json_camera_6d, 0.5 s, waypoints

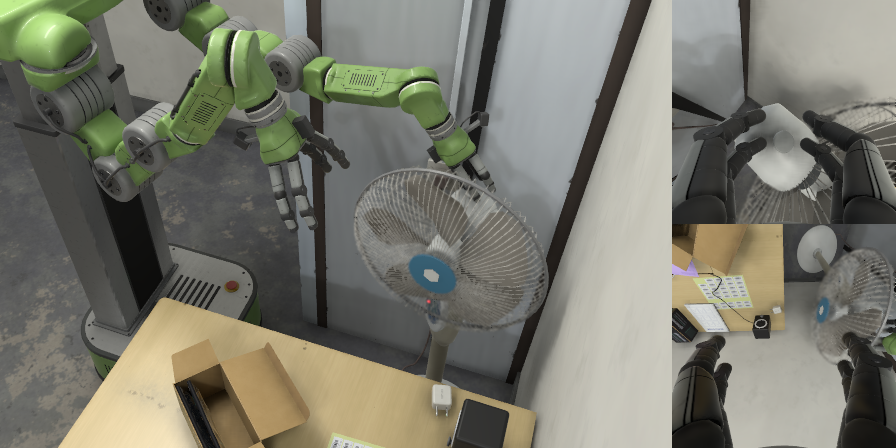R -28 -51 1108, 46 73 50, 34 -67 66, 126, tips 18 -74 147, 18 74 147, -18 74 147, -18 -74 147. L 295 -80 1439, 54 69 48, 18 46 -87, 40, tips 18 28 147, 18 -28 147, -18 -28 146, -18 28 146. Camera 1946, 0 -70 -72
{"right": {"position": [-0.028, -0.051, 1.108], "rotation": [-0.816, 0.132, 0.562, 0.343, -0.672, 0.656], "gripper": 0.126, "thumb": [0.018, -0.074, 0.147], "index": [0.018, 0.074, 0.147], "middle": [-0.018, 0.074, 0.147], "ring": [-0.018, -0.074, 0.147]}, "left": {"position": [0.295, -0.080, 1.439], "rotation": [0.821, -0.557, -0.127, 0.178, 0.461, -0.869], "gripper": 0.040, "thumb": [0.018, 0.028, 0.147], "index": [0.018, -0.028, 0.147], "middle": [-0.018, -0.028, 0.146], "ring": [-0.018, 0.028, 0.146]}}

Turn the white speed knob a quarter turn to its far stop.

{"right": {"position": [-0.028, -0.051, 1.108], "rotation": [-0.816, 0.132, 0.563, 0.343, -0.672, 0.656], "gripper": 0.126, "thumb": [0.018, -0.074, 0.147], "index": [0.018, 0.074, 0.147], "middle": [-0.018, 0.074, 0.147], "ring": [-0.018, -0.074, 0.147]}, "left": {"position": [0.296, -0.077, 1.443], "rotation": [0.821, -0.556, -0.130, 0.175, 0.462, -0.869], "gripper": 0.029, "thumb": [0.018, 0.022, 0.147], "index": [0.018, -0.023, 0.147], "middle": [-0.018, -0.024, 0.146], "ring": [-0.018, 0.024, 0.146]}}
